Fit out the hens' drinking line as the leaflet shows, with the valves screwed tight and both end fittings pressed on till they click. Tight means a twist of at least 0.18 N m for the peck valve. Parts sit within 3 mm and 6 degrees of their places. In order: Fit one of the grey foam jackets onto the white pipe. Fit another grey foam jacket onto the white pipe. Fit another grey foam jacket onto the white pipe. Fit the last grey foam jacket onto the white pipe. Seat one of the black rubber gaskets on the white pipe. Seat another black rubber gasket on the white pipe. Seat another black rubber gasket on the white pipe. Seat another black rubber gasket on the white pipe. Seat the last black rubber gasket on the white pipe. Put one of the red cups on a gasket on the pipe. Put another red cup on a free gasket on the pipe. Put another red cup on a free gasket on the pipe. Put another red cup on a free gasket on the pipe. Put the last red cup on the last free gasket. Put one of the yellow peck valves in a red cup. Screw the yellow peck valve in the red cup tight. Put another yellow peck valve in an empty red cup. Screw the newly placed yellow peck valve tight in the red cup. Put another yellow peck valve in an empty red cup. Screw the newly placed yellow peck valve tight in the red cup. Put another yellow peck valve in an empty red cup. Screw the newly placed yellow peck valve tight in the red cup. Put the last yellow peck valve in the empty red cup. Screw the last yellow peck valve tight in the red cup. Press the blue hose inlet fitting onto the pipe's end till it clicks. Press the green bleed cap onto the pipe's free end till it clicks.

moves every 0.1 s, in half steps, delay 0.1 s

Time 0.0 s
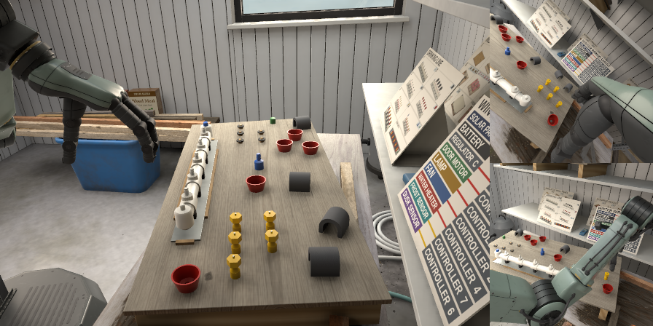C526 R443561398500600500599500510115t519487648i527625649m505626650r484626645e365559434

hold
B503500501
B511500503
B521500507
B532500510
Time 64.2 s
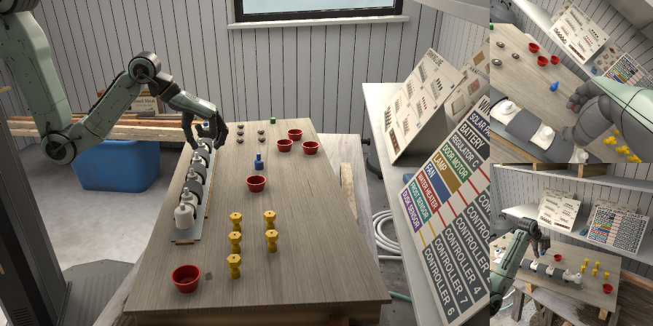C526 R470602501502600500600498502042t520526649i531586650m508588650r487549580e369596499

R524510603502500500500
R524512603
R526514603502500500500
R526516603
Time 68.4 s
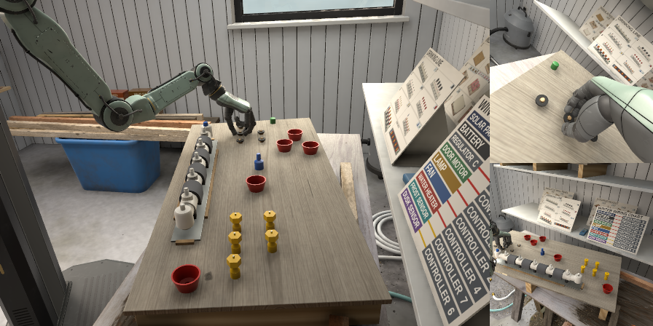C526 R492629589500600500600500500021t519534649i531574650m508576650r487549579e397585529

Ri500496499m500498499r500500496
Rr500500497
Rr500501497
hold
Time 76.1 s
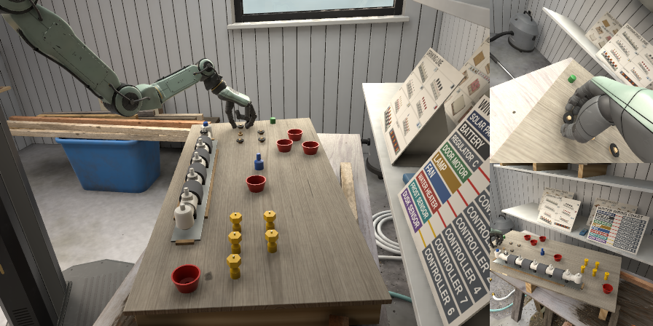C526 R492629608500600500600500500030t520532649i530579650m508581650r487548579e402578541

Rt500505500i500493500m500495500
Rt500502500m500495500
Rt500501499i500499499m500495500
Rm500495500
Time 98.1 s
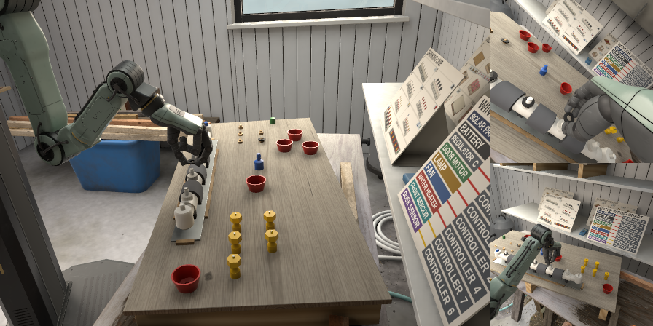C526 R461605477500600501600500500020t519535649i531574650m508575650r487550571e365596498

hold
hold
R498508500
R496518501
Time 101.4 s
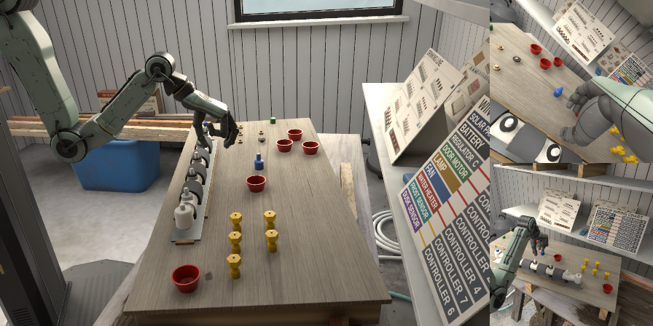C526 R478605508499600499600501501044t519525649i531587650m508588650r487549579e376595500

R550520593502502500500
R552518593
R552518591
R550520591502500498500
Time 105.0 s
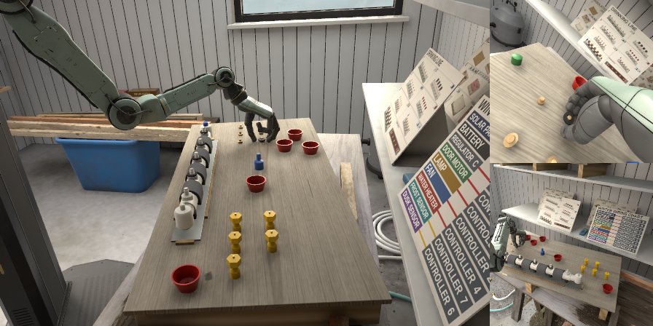C526 R511629570500600500600500500033t519530649i531582650m508581650r487549579e406582524

Rt500505500i500496500m500495500
Rt500505500i500496500m500495500
Rt500505500i500496500m500495500
Rt500501500i500496501m500500499
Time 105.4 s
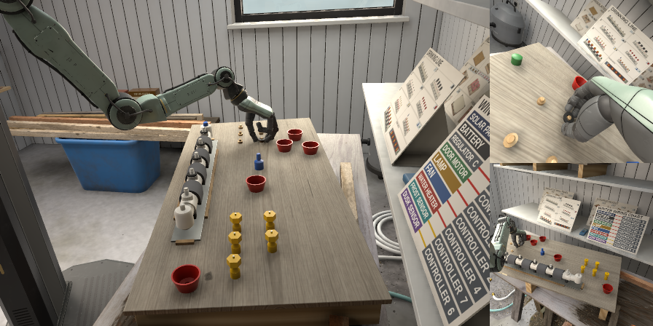C526 R511629570500600500600500499023t519534649i531576650m508575650r487549579e406582524

Ri500496500m500501499
Rt500506498i499500499m500497499
Rt501509498i499499499m500495500r500500497
hold
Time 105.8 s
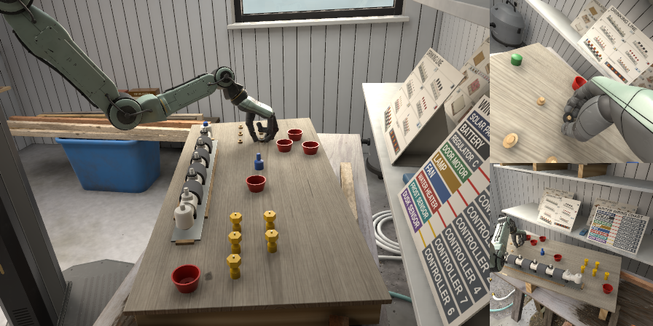C526 R511629570500600500600500499021t519534649i531574650m508574649r487549579e406582524

Rt500507499m500497499r500500496
Ri500497499r500500497
Rr500500497
Rr500501497
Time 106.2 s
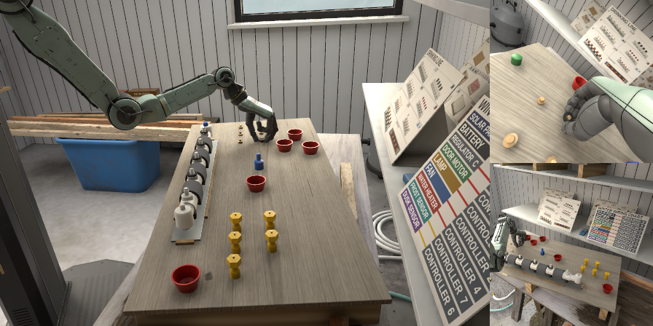C526 R511629570500600500600500499020t520536649i531575650m508573650r487549575e406582524

R502500500
R502488500
R499472496
R491458478
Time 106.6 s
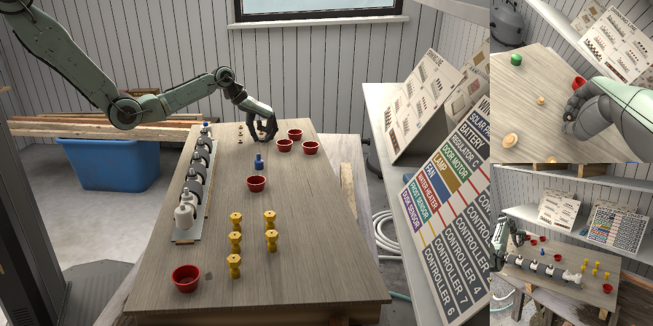C526 R512628570500600500600500499020t520536649i531575650m508573650r487550572e407582524

R479454454
R469458429
R463468412
R462474404
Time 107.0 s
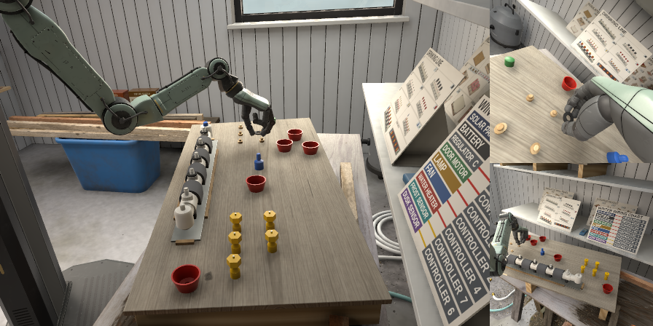C526 R507619561501600500600499499020t520536649i531575650m508573650r487550572e402586519

R461478402
R459482403
R459486403
R459486401
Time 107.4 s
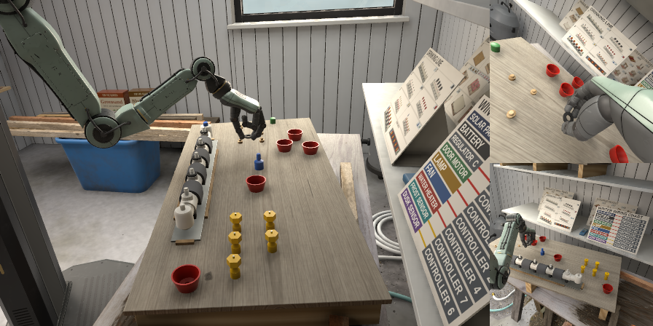C526 R499614540501600500600499499020t520536649i531575650m508573650r487550572e393591510

R459484401
R459484401
R459486401m500496498r500500499
R459486401
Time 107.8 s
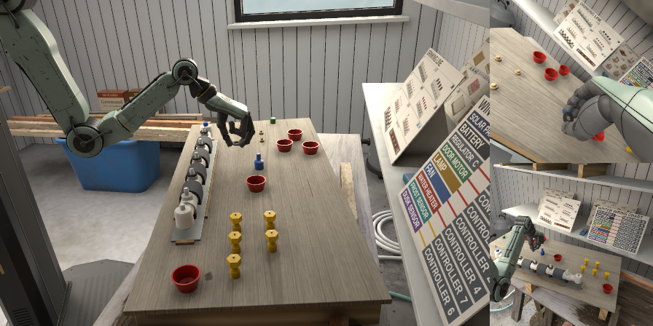C526 R489610518501600501600499499020t520536649i531575650m508573650r487550572e383594502

R459484403
R459484403
R461486400
R461486400
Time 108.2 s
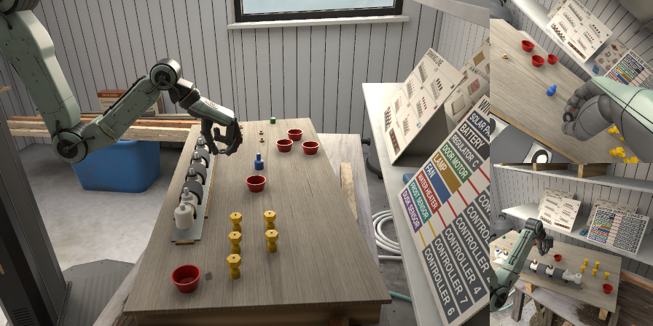C526 R480607496501600501600499500020t520535649i531575650m508573650r487550571e376595498

R459484401
R459486401
R459488401
R459492401
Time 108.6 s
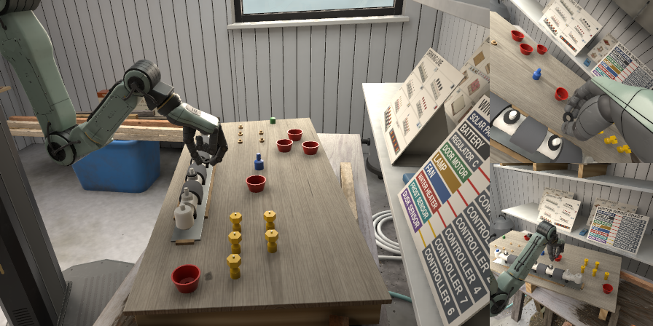C526 R471604475501600501600499500020t520535649i531575650m508573650r487550571e374595495

R462498404
R469508421
R476514442
R487512470
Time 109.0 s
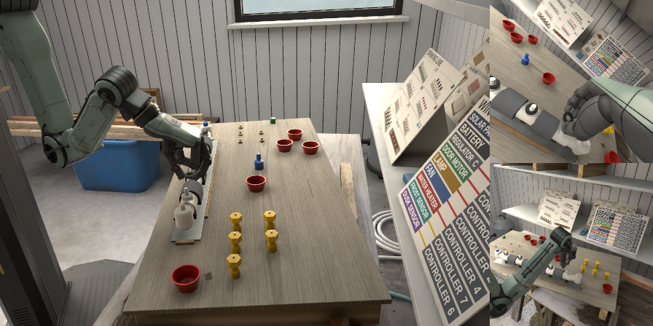C526 R463603455501600501600499500020t520535649i531575650m508573650r487550571e374595490

R496504491
Rt500505499
Ri499498500m500497499r500500501
hold
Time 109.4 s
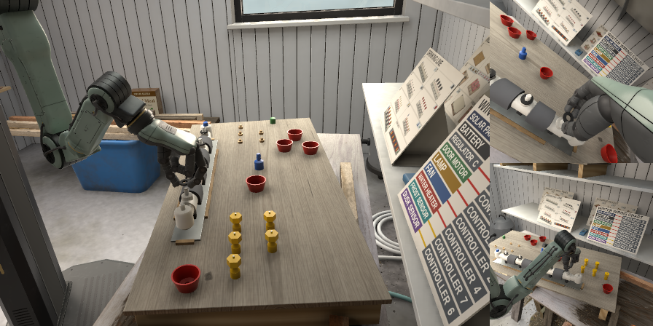C526 R461605451500600500600500500020t520535649i531575650m508573650r487550571e374595490

hold
Ri500498499r500500501
R500500502
hold
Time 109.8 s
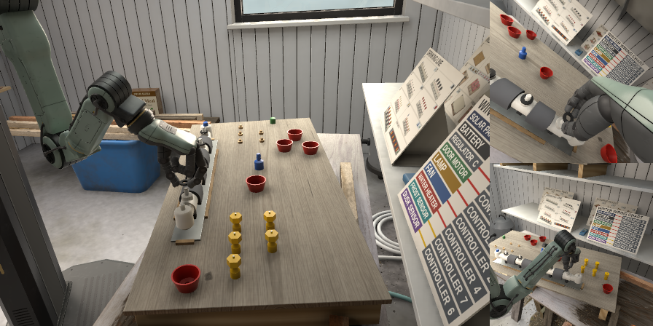C526 R461605451500600500600500499020t520535649i531575650m508573650r487550572e374595490

hold
hold
R500506498
R499516496
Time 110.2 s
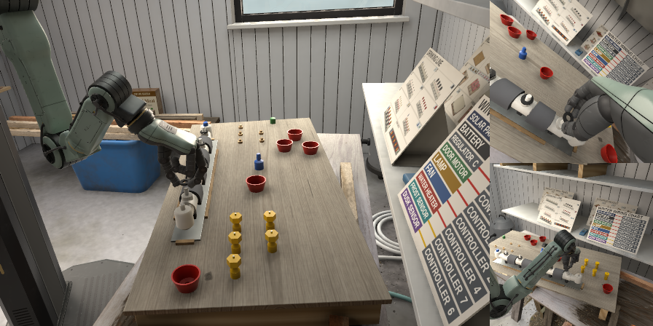C526 R461605451500600500600500499020t520535649i531575650m508573650r487550573e374595490

R500524498
R500526500
R500526500
R500524500
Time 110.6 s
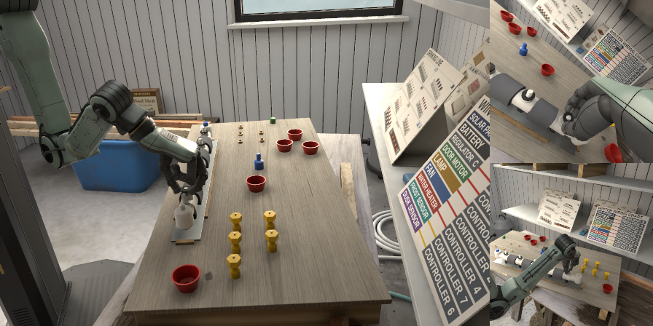C526 R461610450500600500600500500020t520535649i531575650m508573650r487550573e372595491

R500514500
hold
hold
R500500500500498500500t500504499i500499500m500498499
R500500500500496500500t500501500m500499500
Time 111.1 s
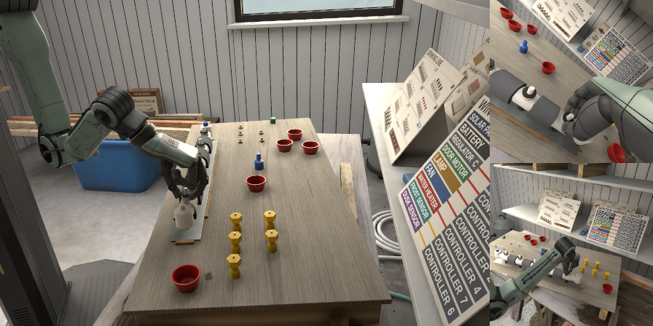C526 R461613450500600500600500499020t520535649i531575650m508573650r487550573e371596492

R500500500500496500500t500499500i500501500m500501500
hold
Rt500499500i500501500m500501500
Ri500501500m500501500
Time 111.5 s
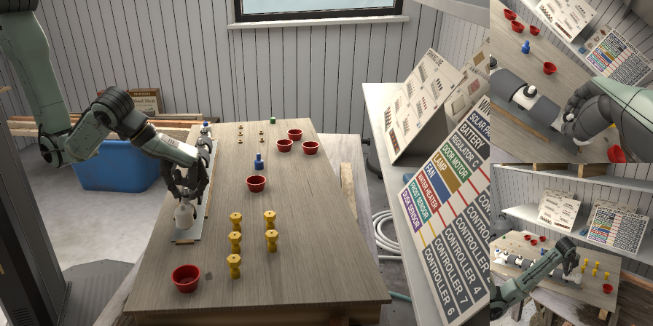C526 R461613450500600500600500502023t520534649i531576650m508574650r487550573e371596492

Rt500497500i500503500m500503500
Rt500495500i500507500m500509500r500499502
Rt500501499i500501500m500502500r500499504
R500488500t500500499i500502500m500502500r500499505
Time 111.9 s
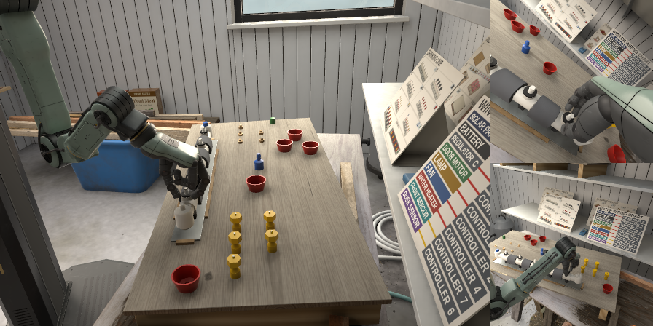C526 R461613450500600500600500502030t519531649i531580650m509579650r487549573e371596492

R500474500t500497500i500504500m500504500r500500504
R500468500t500492500i500509500m500509500
R502470502t500490500i500510500m500510500r500500502
R519476518t500490500i500511500m500510500
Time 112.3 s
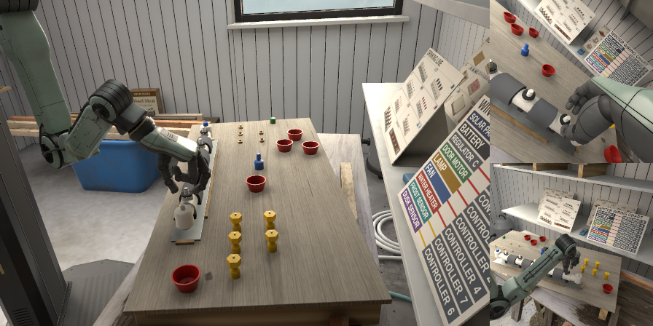C526 R461608450500600500600500502038t519528649i531585650m509585650r487549579e373595490

R538484539t500489500i500511500m500510500
R556492557t500489500i500511500m500511500
R569498568500498500500t500491500i500508500m500509500
R572504574i500504500
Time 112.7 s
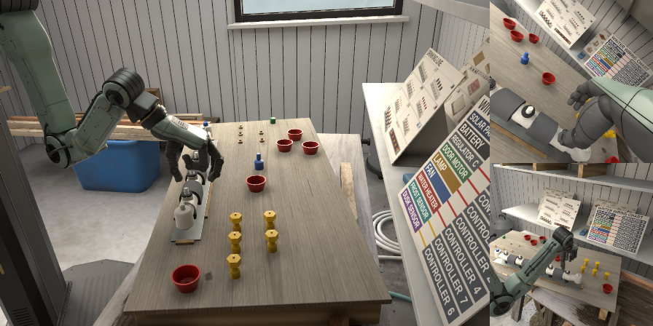C526 R469604458500600500600500502066t519514649i531600650m509598650r487549580e377595490

R572506574502498498500
R574506573502496498500
R572508574
R572508574500498498500
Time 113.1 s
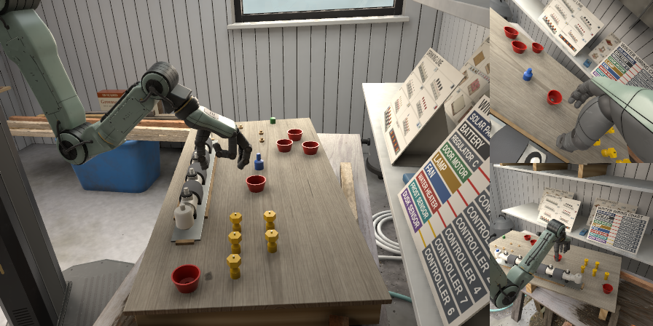C526 R485605474499600500600501504076t519509649i531604650m509603650r487549580e386593491

R574508573500496498500
R574508573
R572510574502498498500
R572510574502496498500
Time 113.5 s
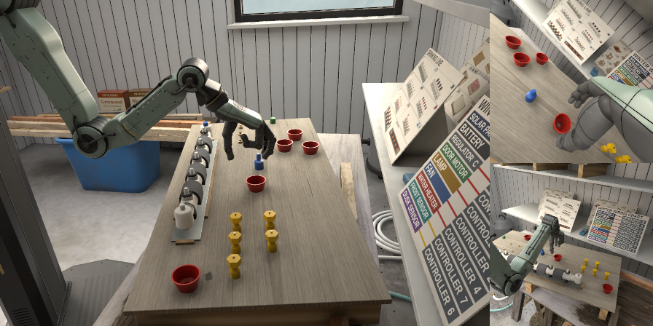C526 R501607491499600499600501506076t519509649i531604650m509603650r487549580e397590494

R572510574
R574510571502498498500
R574510571502496498500
R574510571
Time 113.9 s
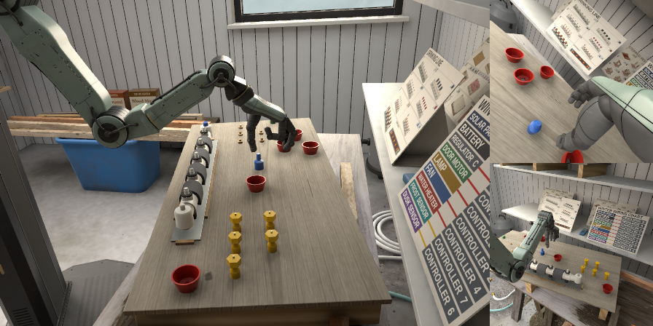C526 R518610507499600500600501508076t519509649i531604650m509603650r487549580e409585499

R572512574500498498500
R572514574502498498500
R574514571501498496500
R569516566
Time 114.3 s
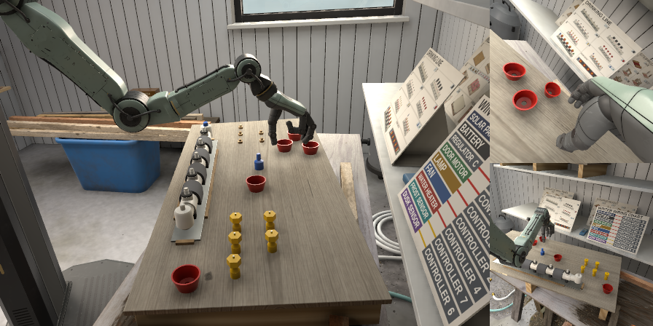C526 R534612523499600500599501510076t519509649i531604650m509603650r487549580e422576506

R564516563500498498500
R556520555
R547524543
R528520524
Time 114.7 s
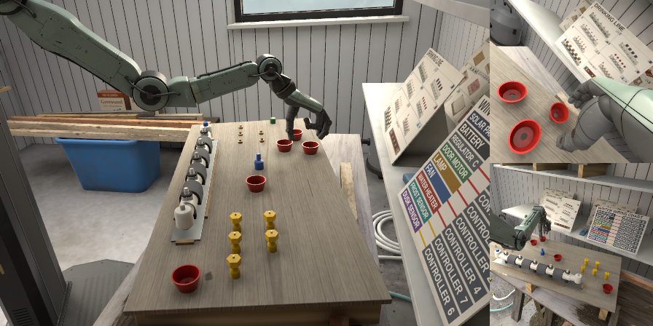C526 R548616538498600499599502512076t519509649i531604650m509604650r487549580e435564513

R512508508
R502502500
R500500498502500498500
hold
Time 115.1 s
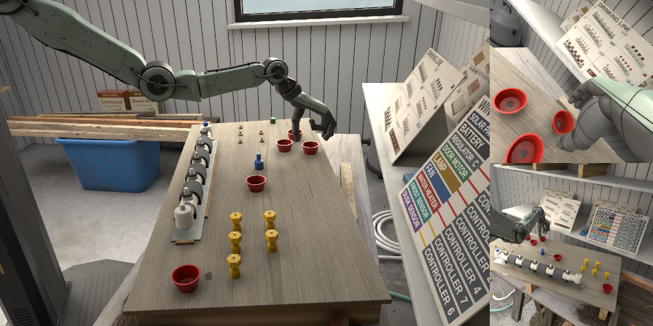C526 R552619541499600499599501512076t519509649i531604650m509604650r487549580e438559515

R500514498t500504500i500497500m500496500
R500532498t500505500i500495500m500495500
R500538498m500495500
R500530500t500504500i500495500m500495500
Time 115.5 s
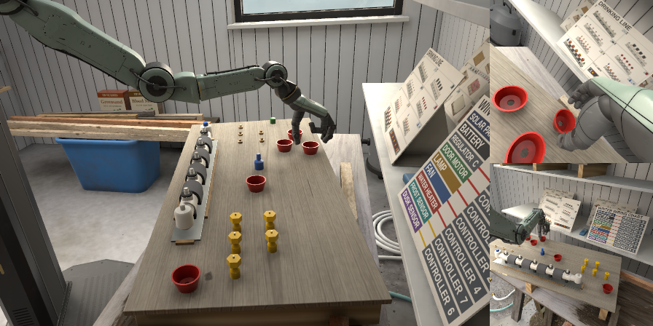C526 R552622541500600500599500512070t519512649i531601650m509600650r487549580e438560515

R500518500t500503500i500495500m500495500
Rt500503500i500495500m500495500
Rt500504500i500495500m500495500
Rt500504500i500495500m500495500
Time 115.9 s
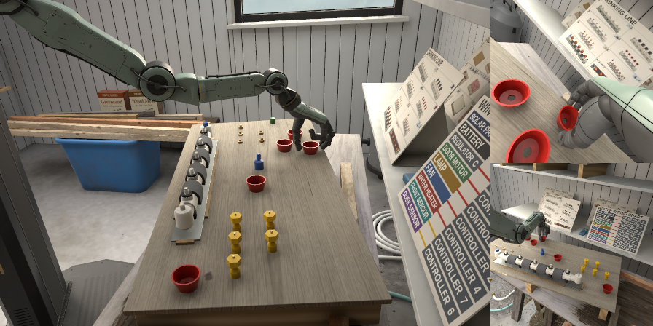C526 R552627541500600500599500512060t520516649i531595650m509594650r487549580e439559515

Rt500504500i500495500m500495500
Rt500504500i500494500m500495500
Rt500505500i500494500m500495500
Rt500501500i500499500m500499500
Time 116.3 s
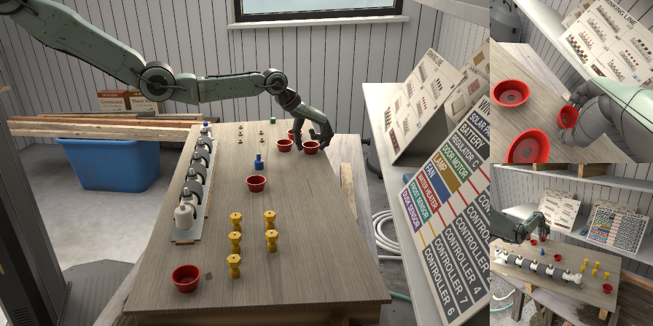C526 R552627541500600500599500512050t520520649i531589650m509588650r487549580e439559515

Rt500505499i499499499m500498499r500500499
Rt501510498i499497499m499497498r500500496
Rt501512498i499495499m499495498
Rt500510499r500500496
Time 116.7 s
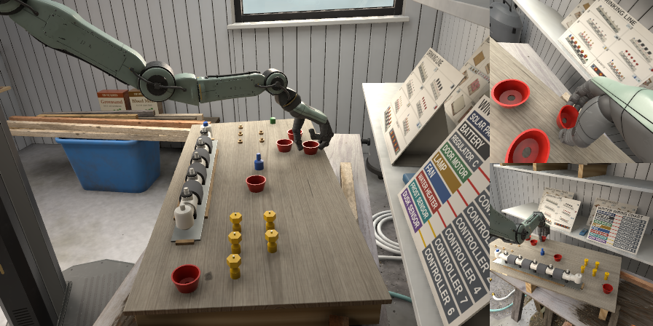C526 R552627541500600500599500512048t520521649i531588650m508587650r487549578e438559515

Rt500510499i500494499m500494499r500500497
Rr500500497
Rr500500497
R496488501r500501497
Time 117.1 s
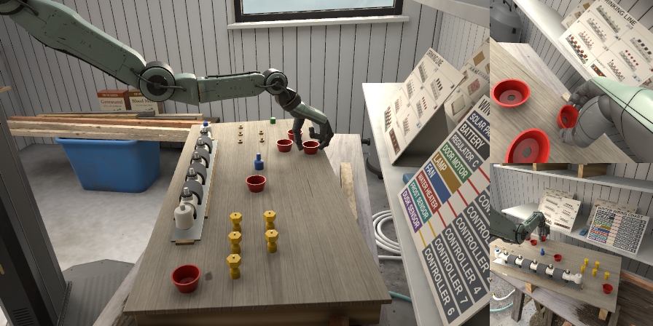C526 R552627541500600500599500512047t520521649i531587650m508587650r487549574e438559515

R492470502
R479460505r500501497
R461458507
R446462508500502502500
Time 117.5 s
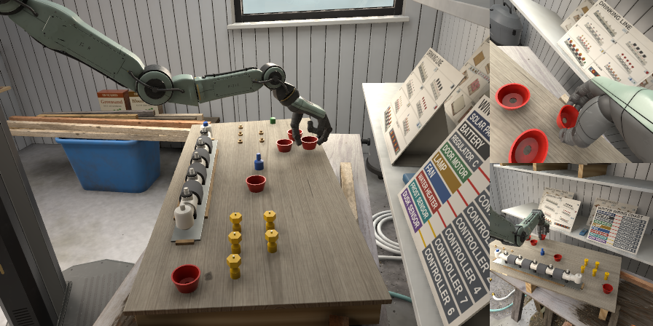C526 R550621541501600500599499512047t520521649i531587650m508587650r487550570e436563515

R437464510r500502498
R428468510498504502500
R419470513498504502500
R411472516500504502500
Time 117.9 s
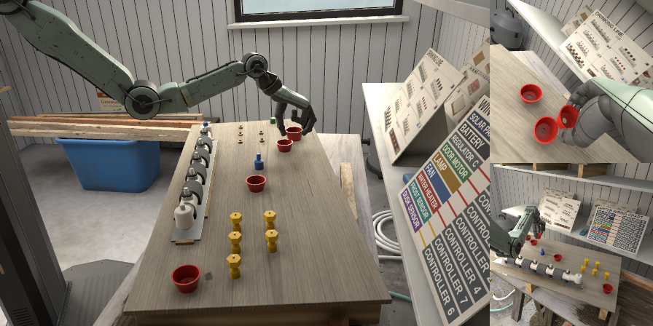C526 R536613543501600500600499510047t520521649i531587650m508587650r487552567e424573515

R405474516500504502500
R403476516498504502500
R403478516498504502500
R403480516499504504500
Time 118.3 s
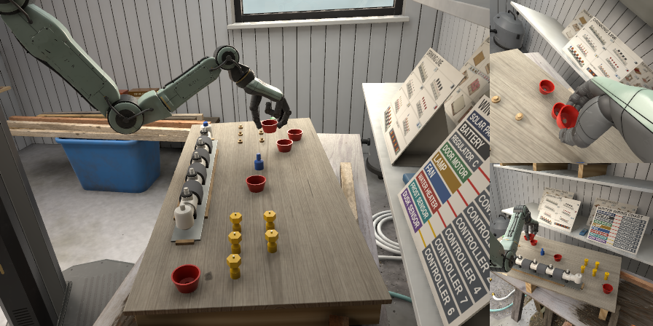C526 R515607547502600500600498507047t520521649i531587650m508587650r487552567e409583515

R403482516499504504500
R403482516498504502500
R403482514498504502500
R403484516501504504500
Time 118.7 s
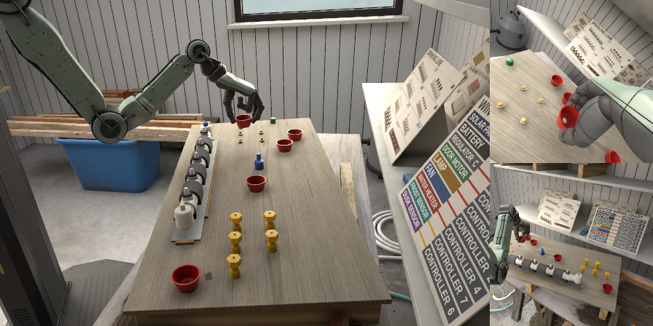C526 R494602550502600500600498503047t520521649i531587650m508587650r487552567e395589514

R403486516501504504500
R403490516498504502500
R411496514
R431508512
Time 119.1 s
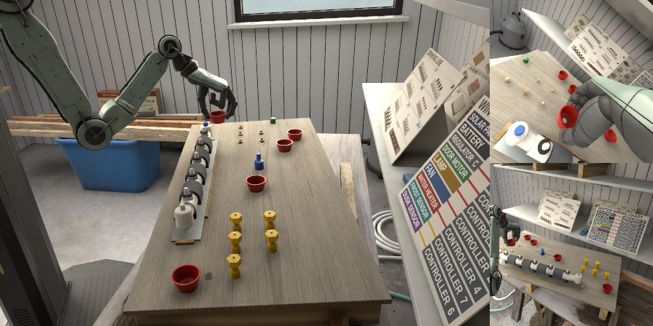C526 R472599554502600500600498500047t520521649i531587650m508587650r487552567e383593512

R455512508
R480508503
hold
hold
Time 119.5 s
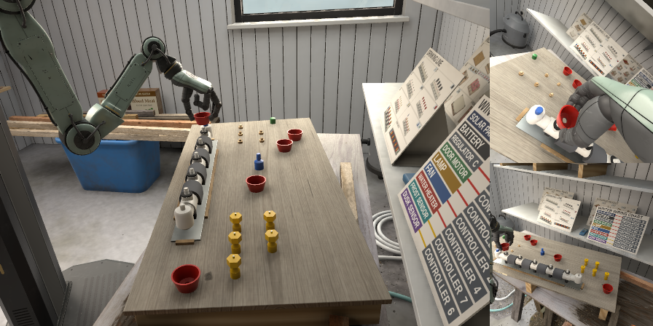C526 R462600555501600500600499500047t520521649i531587650m508587650r487552567e376595510

R500500502500500502500
hold
R500506500
R500522498
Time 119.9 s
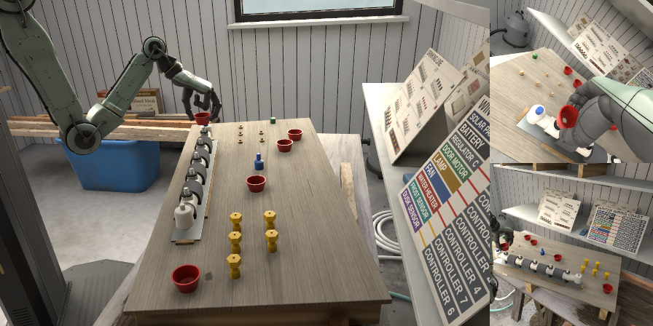C526 R462600556500600500600500500047t520521649i531587650m508587650r487552567e376595510

R500532498
R498530500
R498522500
R500510500
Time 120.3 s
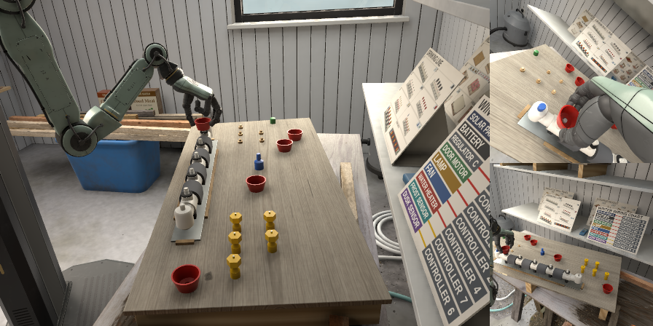C526 R461606556500600500600500500047t520521649i531587650m508587650r487552567e373595508

hold
R500500500
hold
Rt500506499i499497499m500497499
R500500500500498500500t500501500i500499500m500499500
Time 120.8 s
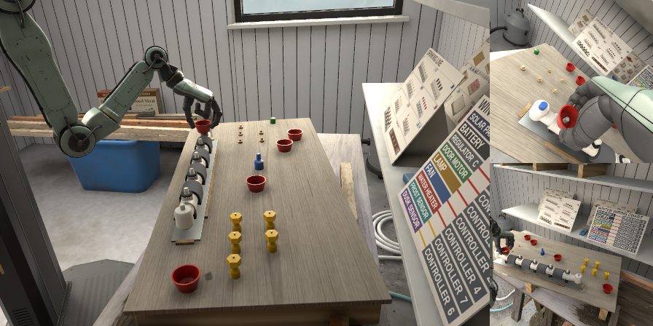C526 R461607556500600500600500500047t520521649i531587650m508587650r487552567e373595507

R500500500500496500500t500499500i500501500m500501500
hold
Rt500499500i500501500m500501500
Ri500501500m500501500
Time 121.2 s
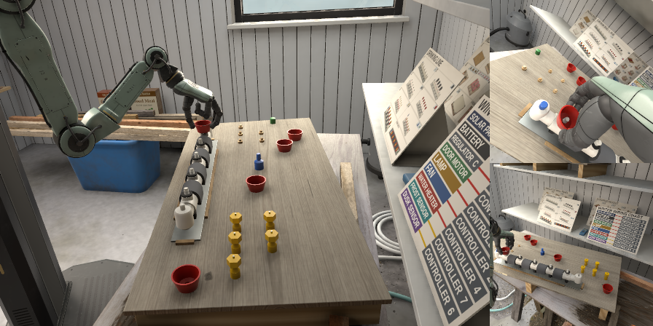C526 R461607556500600500600500502051t519519649i531589650m508588650r487552567e372595507

Rt500496500i500505500m500505500
Rt500493500i500509500m500510500r500498505
Rt500492500i500510500m500511500r500496508
R500492500t500501500i500501500m500501500r500498509
R500472500t501500500i500501500m500501500r500499507
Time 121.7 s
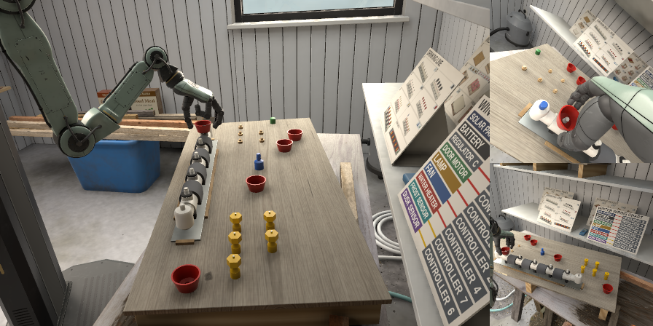C526 R461607556500600500600500502068t519512649i531598650m508599650r487549574e372595507

R513458501t500497500i500504500m500504500
R541458507t500494500i500507500m500507500r500500502
R569468513t500496500r500500501
R591490520
